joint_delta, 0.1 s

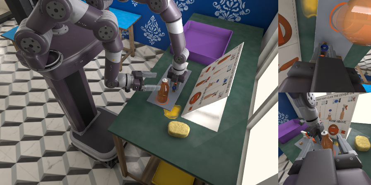R joints -38 47 64 78 1 -89 0, 426 90 163, 78 59 -19, 60 -80 0, 80. L joints 2 65 19 74 1 21 -93, 500 207 47, 1 -1 -100, -100 0 -1, 25. Torso joints 820. Base. Camera 656 -504 814, -31 57 -76, 88 48 0

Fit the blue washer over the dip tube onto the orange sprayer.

R502551489472497544503500 L501425499549499529500496 B500500500
